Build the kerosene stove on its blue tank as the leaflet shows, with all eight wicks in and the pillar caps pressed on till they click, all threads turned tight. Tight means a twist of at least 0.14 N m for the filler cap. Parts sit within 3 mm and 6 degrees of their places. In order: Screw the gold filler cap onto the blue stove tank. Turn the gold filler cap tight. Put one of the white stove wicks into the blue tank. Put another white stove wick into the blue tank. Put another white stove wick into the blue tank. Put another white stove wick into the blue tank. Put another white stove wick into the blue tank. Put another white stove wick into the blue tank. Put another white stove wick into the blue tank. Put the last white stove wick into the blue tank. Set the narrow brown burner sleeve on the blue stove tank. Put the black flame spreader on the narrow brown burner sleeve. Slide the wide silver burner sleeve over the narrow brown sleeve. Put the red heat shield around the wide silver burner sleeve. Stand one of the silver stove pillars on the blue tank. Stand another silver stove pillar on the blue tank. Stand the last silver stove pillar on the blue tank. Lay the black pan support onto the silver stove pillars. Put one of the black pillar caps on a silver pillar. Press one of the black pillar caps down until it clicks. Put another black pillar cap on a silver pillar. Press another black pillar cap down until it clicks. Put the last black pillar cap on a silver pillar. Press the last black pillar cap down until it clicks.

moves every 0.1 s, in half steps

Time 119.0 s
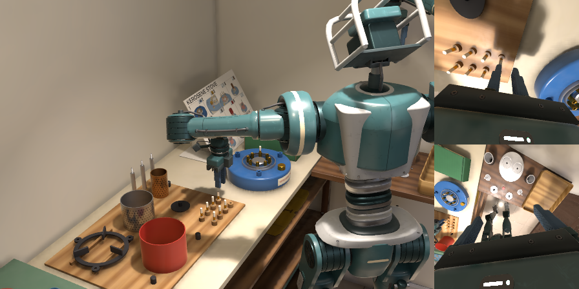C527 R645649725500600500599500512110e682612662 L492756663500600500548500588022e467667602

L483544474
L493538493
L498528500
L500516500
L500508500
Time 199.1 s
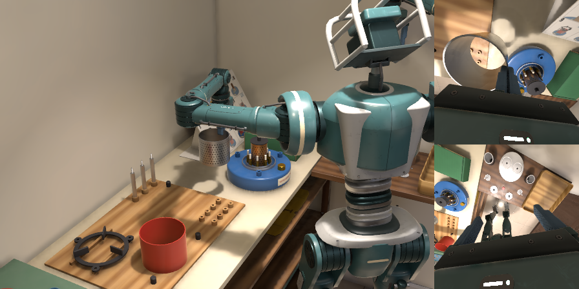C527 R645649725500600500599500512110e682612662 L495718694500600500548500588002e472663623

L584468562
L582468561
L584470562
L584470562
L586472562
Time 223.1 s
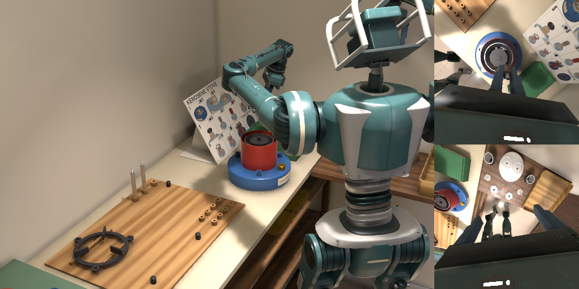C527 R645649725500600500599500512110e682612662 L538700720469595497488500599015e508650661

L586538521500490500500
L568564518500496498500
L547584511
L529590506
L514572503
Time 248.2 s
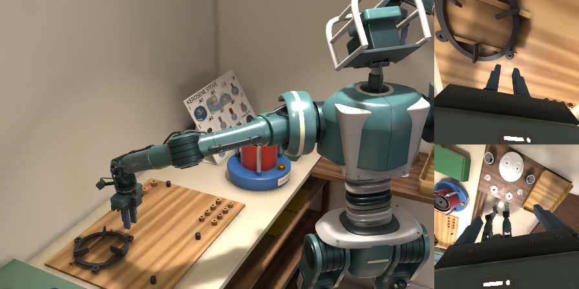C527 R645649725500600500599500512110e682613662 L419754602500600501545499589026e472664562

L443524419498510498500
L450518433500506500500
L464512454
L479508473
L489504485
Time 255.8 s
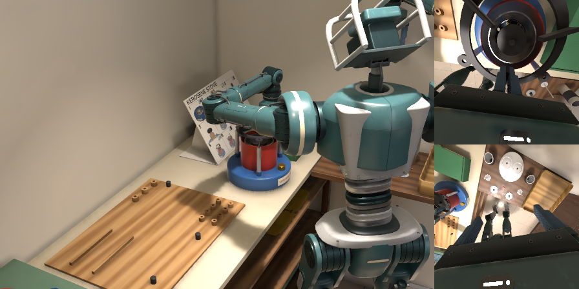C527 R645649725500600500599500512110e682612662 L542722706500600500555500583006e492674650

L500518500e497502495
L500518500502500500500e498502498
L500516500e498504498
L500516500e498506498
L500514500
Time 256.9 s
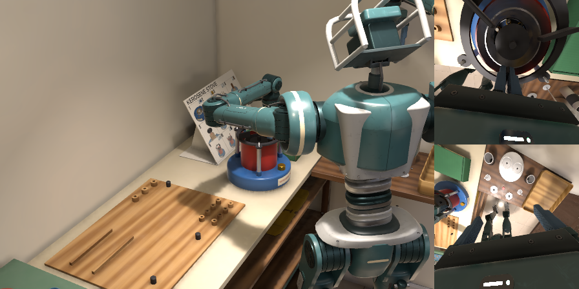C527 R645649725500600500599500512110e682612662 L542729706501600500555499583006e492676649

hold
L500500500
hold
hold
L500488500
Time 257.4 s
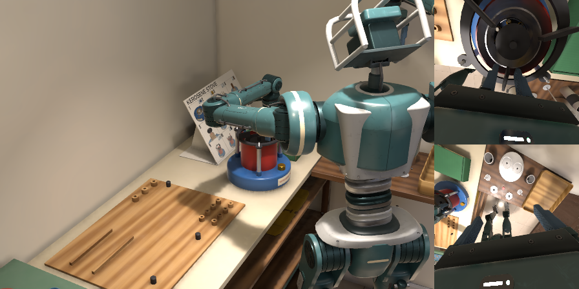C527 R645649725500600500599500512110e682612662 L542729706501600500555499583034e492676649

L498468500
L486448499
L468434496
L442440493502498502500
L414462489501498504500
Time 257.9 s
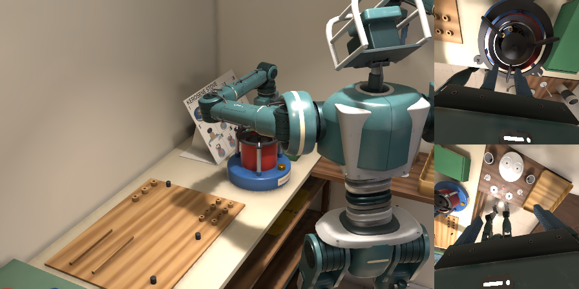C527 R645649725500600500599500512110e682612662 L535716705500600501555499583034e488670646

L397486485503498505500
L393506485503498505500e456492444
L391522484503496507500e460496443
L394532487503496507500e466498446
L395538485
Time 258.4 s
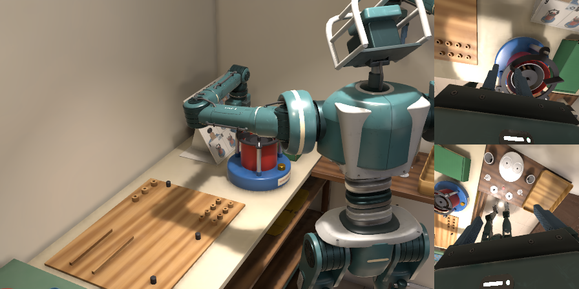C527 R645649725500600500599500512110e682612662 L507718701495600504553499585034e477669632

L396538487503498505500
L397542485503496507500
L399546486503496507500
L399548486503498507500
L401548486503498505500
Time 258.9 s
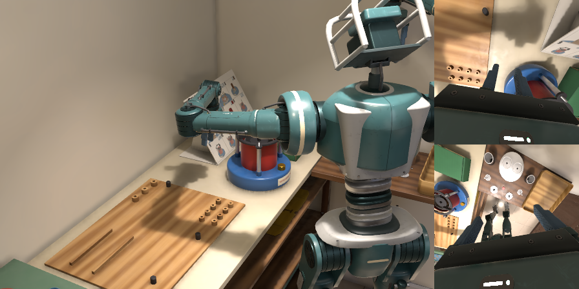C527 R645649725500600500599500512110e682612662 L482729698491599506551500586034e472671621

L403552487503498505500
L405556487503498505500
L409560488503498507500e499506494
L413564487501496506500e504512503
L421570488501498504500e508522510
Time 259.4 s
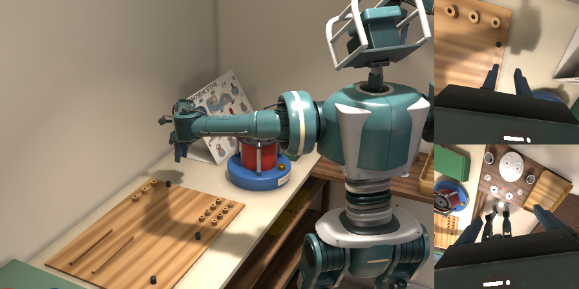C527 R645649725500600500599500512110e682612662 L456744695486599508549500587034e471674618

L433578491
L454570495
L476556497
L492534500
L498518500
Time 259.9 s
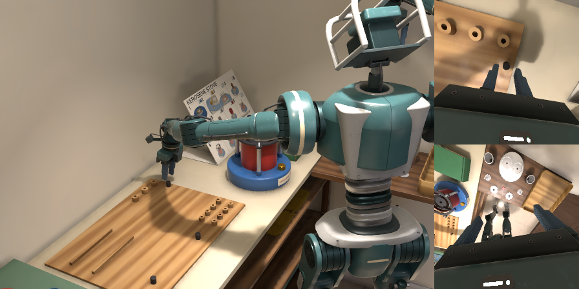C527 R645649725500600500599500512110e682612662 L443762693485599508549500587034e475681623

L500510500
hold
hold
L500498500
hold
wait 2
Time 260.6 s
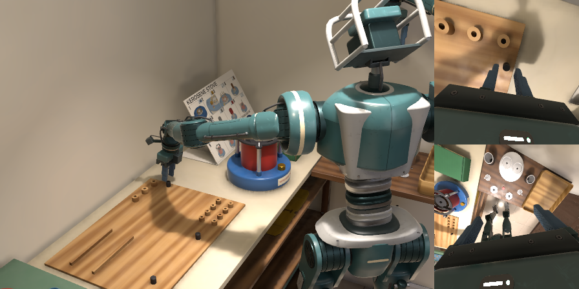C527 R645649725500600500599500512110e682612662 L443763693485599508549500587034e475682623

L498516502502498500500
L498530502
L500534500
L500526500
L500516500
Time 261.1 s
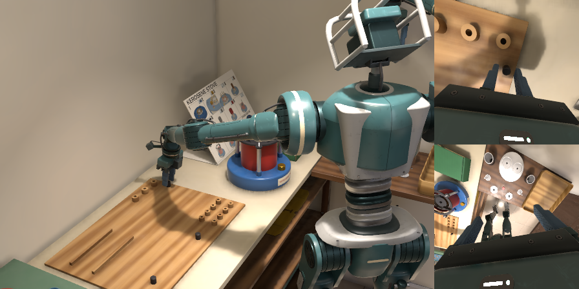C527 R645649725500600500599500512110e682612662 L442768693485598509548500588034e477685625

L500508500
hold
L500502500
hold
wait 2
L500500500500500500466
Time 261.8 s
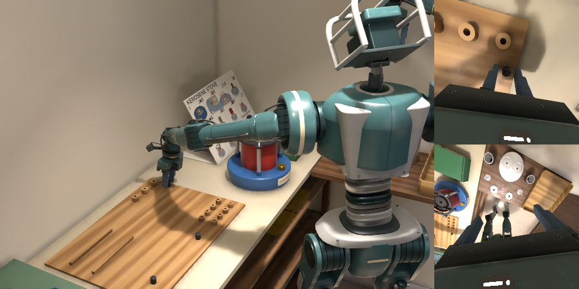C527 R645649725500600500599500512110e682612662 L442770694485598509548500588034e478686626

hold
hold
hold
hold
hold
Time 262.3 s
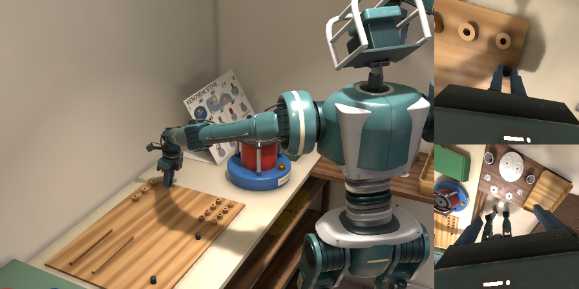C527 R645649725500600500599500512110e682612662 L442770694485598509548500588017e478686626

L500488500
L502468500
L515446505
L535426509
L556418515
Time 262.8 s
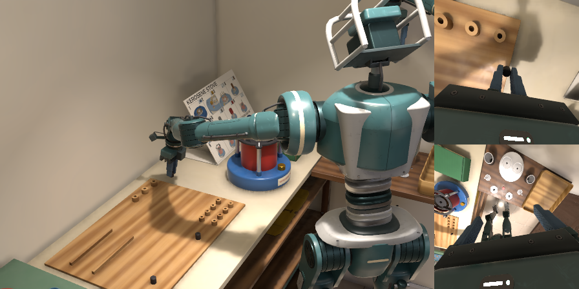C527 R645649725500600500599500512110e682612662 L447757695484598509548500588017e474680622

L569422520e487466491
L579432524e494470501
L587436526
L591440526
L593446527
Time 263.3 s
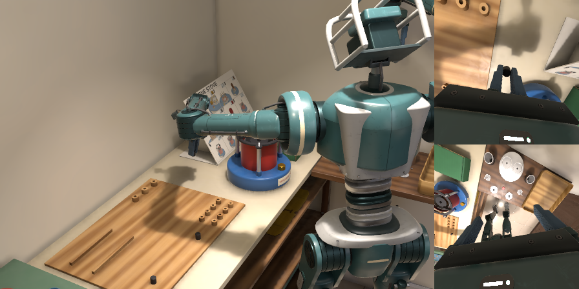C527 R645649725500600500599500512110e682612662 L470739701485598509548500588017e473673622

L593450527
L594450529
L594452529
L598454528e523486547
L596456527
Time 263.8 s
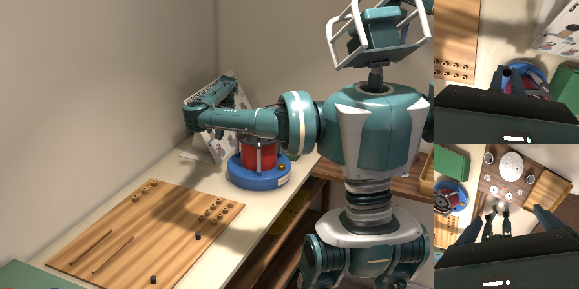C527 R645649725500600500599500512110e682612662 L495726708485598509548500588017e477671632

L596456527
L598458528500500500500
L598460528
L598464530
L598464530e554482558
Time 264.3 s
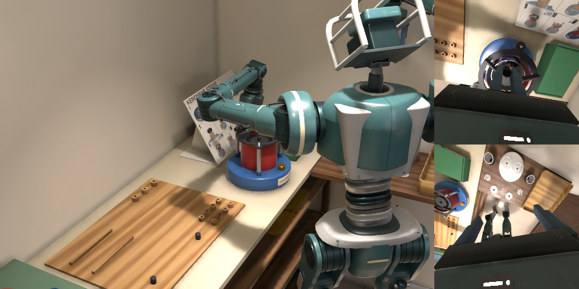C527 R645649725500600500599500512110e682612662 L522715715485598508548500588017e488669646

L602466529
L600470528
L600482528
L595496527
L575510521
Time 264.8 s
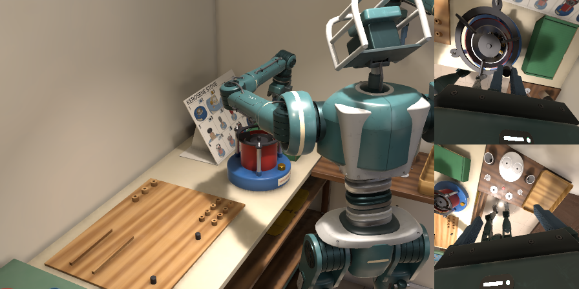C527 R645649725500600500599500512110e682612662 L548711722485599508548500588017e507666661

L544522513
L519524506
L507516504
L502508502
hold
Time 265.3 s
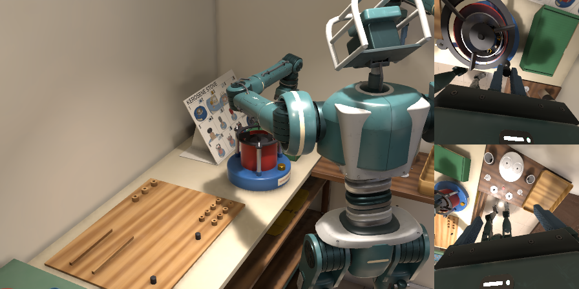C527 R645649725500600500599500512110e682612662 L553715724485599508548500588017e512668663

L500500500
hold
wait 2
L502520500502500502500
L502540500e502510500
L502546500502500502500
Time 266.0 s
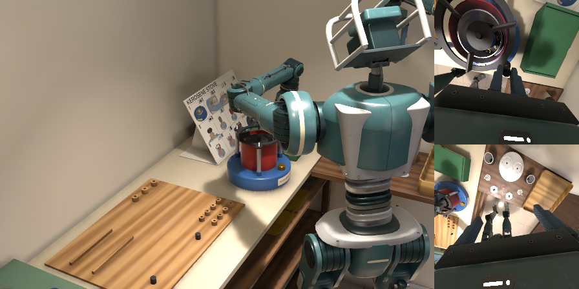C527 R645649725500600500599500512110e682612662 L553720724484598509548500588017e512670663

L500536500
L500532500
L500530500
L500530500
L500526500
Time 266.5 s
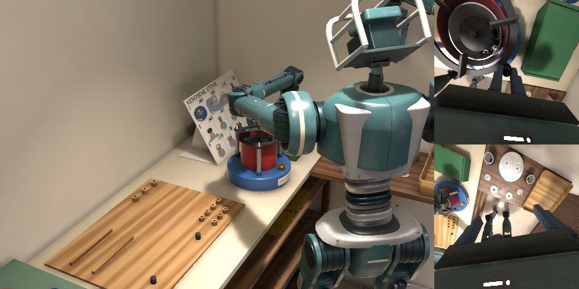C527 R645649725500600500599500512110e682612662 L553726724483598510548499588017e512673663

L500528498
hold
hold
L498528498
L498526498
L498514498
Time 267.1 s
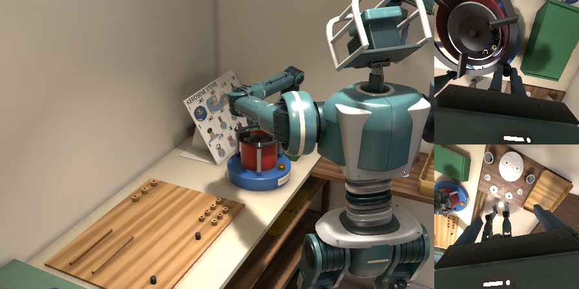C527 R645649725500600500599500512110e682612662 L553726724483598511548499588017e513673663

L498504498
L498502500
hold
hold
hold
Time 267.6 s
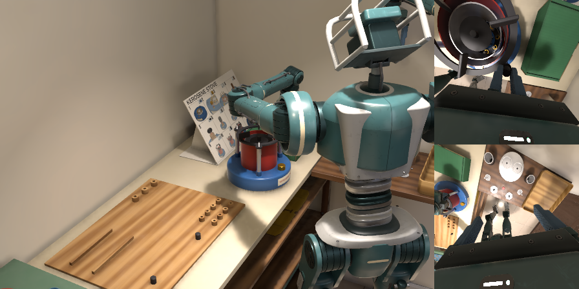C527 R645649725500600500599500512110e682612662 L553726724484598510548500588017e512673663

L500502500500500500510
L500502500500500500508
hold
hold
L500498500
L500490500
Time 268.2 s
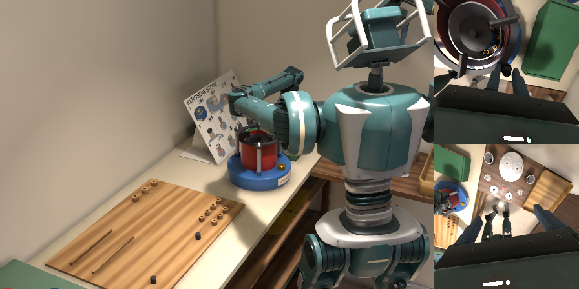C527 R645649725500600500599500512110e682612662 L553726724483598510548500588025e512673663

L500482500
L493478503
L489480506
L491486506
L496496501
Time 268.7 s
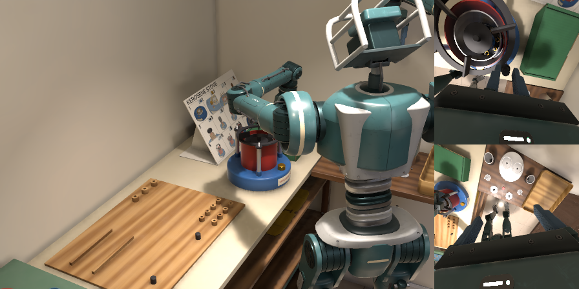C527 R645649725500600500599500512110e682612662 L551722725484598510548499588025e512671663

hold
hold
L500500500500500500475
hold
hold
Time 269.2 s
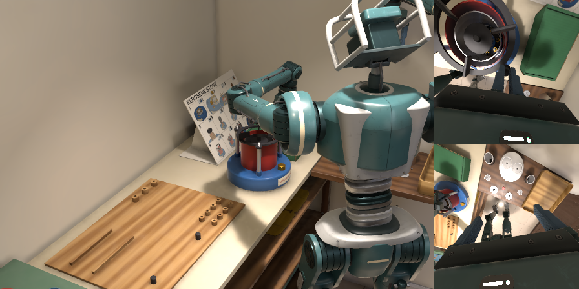C527 R645649725500600500599500512110e682612662 L551722725484598510548499588006e512671663

hold
hold
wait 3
L500502500
L500506500
L500508500
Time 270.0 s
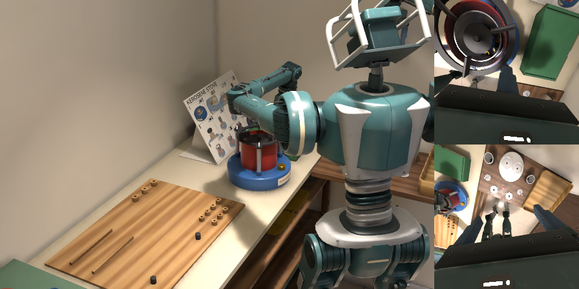C527 R645649725500600500599500512110e682612662 L551722725484598510548499588000e512671663

L500510500
L500514500
L500518500
L498524500
L498530500
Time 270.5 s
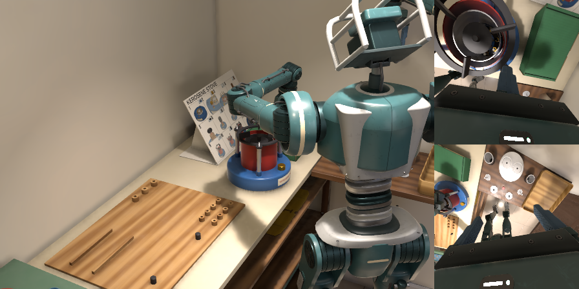C527 R645649725500600500599500512110e682612662 L551723725484598511548498588000e512672662

L498534500
hold
L498534500
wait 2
L498524500
L498514500
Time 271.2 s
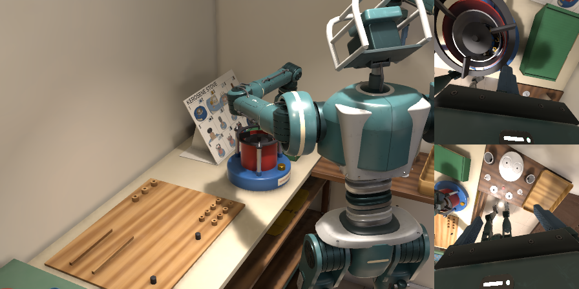C527 R645649725500600500599500512110e682612662 L551723725484598510548499588000e512672662

L498502500
L500494500
L500492500
hold
hold
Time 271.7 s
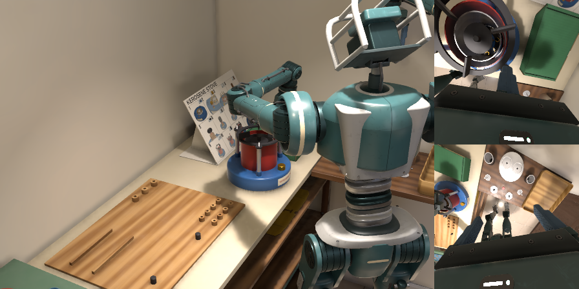C527 R645649725500600500599500512110e682612662 L551722725484598510548499588000e512672663

hold
L492486488500500500534e485484495
L481472472e466482485
L462474444498500498500
L448488422497500495500
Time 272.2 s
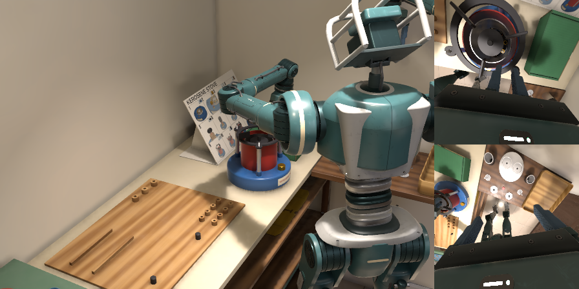C527 R645649725500600500599500512110e682612662 L546717716484598509548499588026e505669659

L439500408
L439506406497500495500
L438512404495500495500
L438514404495500495500e429502416
L438518404e433496409
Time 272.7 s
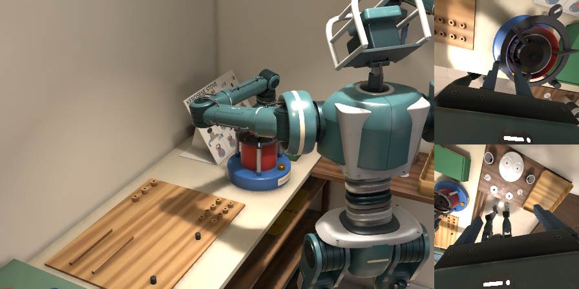C527 R645649725500600500599500512110e682612662 L529719691488599507548499588034e482671639

L439520406497500495500e440496402
L439522406495500495500e445490395
L439522406495500495500
L439522406497500495500
L439522406497500495500
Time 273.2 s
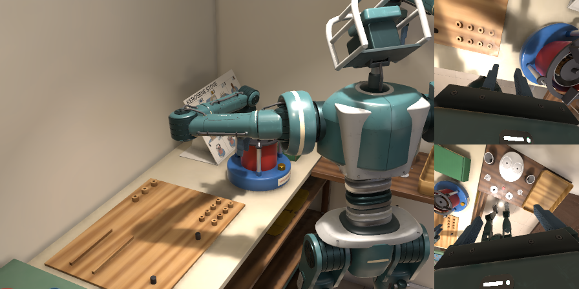C527 R645649725500600500599500512110e682612662 L512725666492600505548499588034e468668610

L439524406497500495500
L439526406497500495500
L439528406496500497500
L439532406496500497500
L441536409497500495500
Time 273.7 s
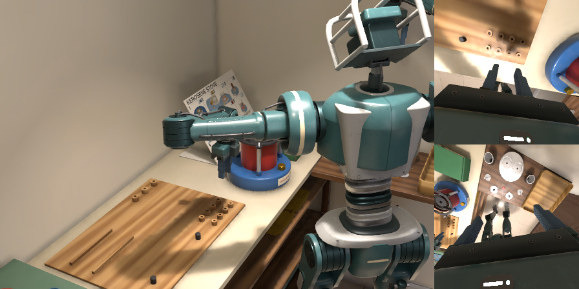C527 R645649725500600500599500512110e682612662 L497732644495600503548500587034e467658578

L442538411497500495500
L442542413496500497500e530460422
L444548413496500497500
L447556418497500495500
L448564422
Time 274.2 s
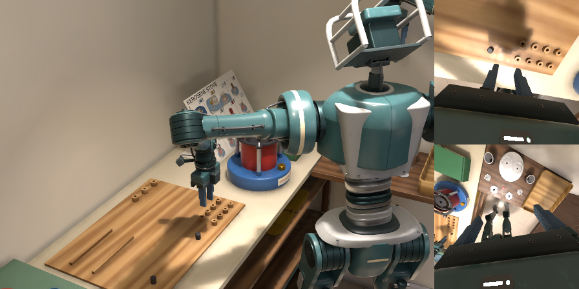C527 R645649725500600500599500512110e682612662 L481746619500600500549500587034e475647559

L456574436
L467576451
L482564470
L493544486e491522516
L499526496
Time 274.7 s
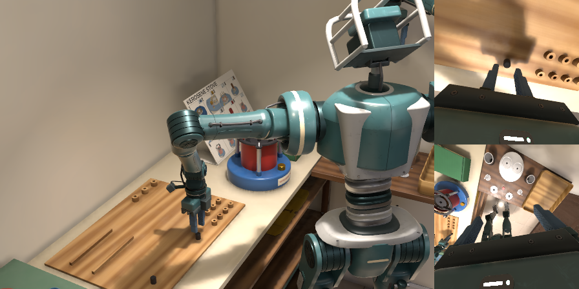C527 R645649725500600500599500512110e682612662 L475761610500600500548500587034e473649562

L498514500
hold
hold
hold
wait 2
L500516502
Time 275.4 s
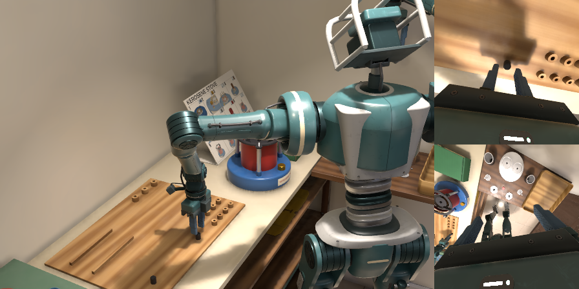C527 R645649725500600500599500512110e682612662 L474763610500600500548500588034e473650563

L500530502
L500532502
L500526500
L500516500
L500508500
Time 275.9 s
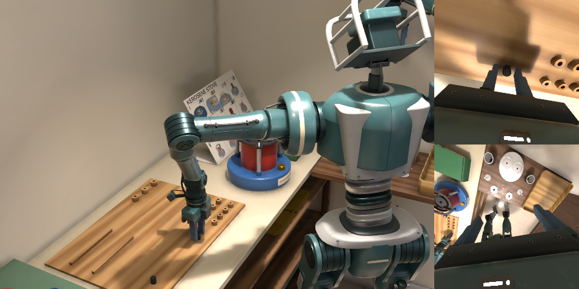C527 R645649725500600500599500512110e682612662 L474770610500600500548500588034e470653568

L500504502
hold
L500500500
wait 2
L500500500500500500466
hold
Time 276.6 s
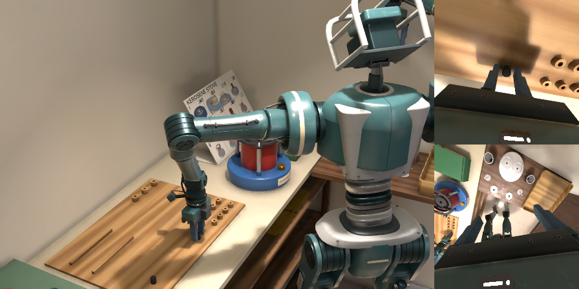C527 R645649725500600500599500512110e682612662 L474770610500600500548500588027e470654568

hold
hold
hold
hold
L502490502
L503470507
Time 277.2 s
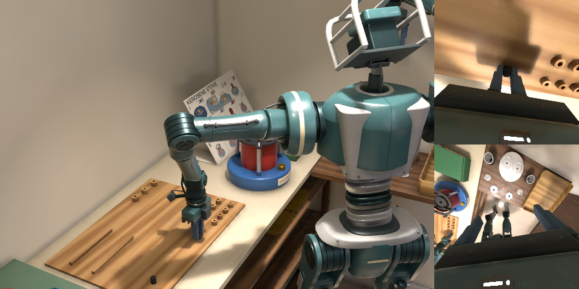C527 R645649725500600500599500512110e682612662 L474770610500600500548500588017e470653568

L507452524
L515442550
L522440572
L524444584
L528448593
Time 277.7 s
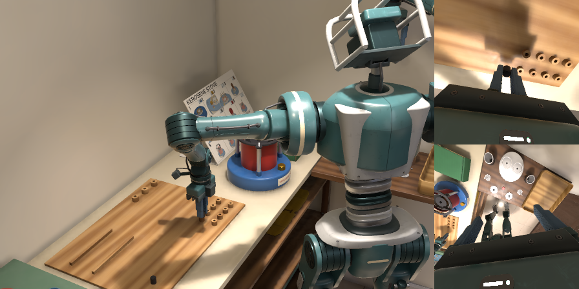C527 R645649725500600500599500512110e682612662 L479755625500600500548500587017e471653567

L528454593
L528458595
L529460598
L529460598
L529462598
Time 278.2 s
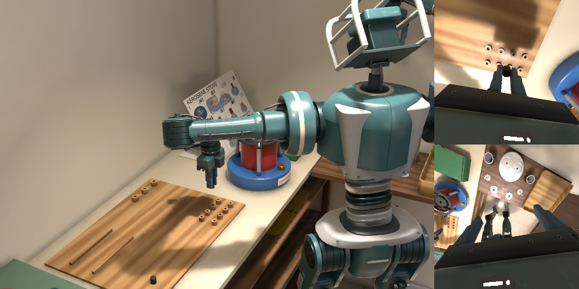C527 R645649725500600500599500512110e682612662 L487743650500600500548500587017e466661583

L529464598
L529464598e500522590
L529464598500498500500e506514591
L529464600e514514595
L529466598e520514594
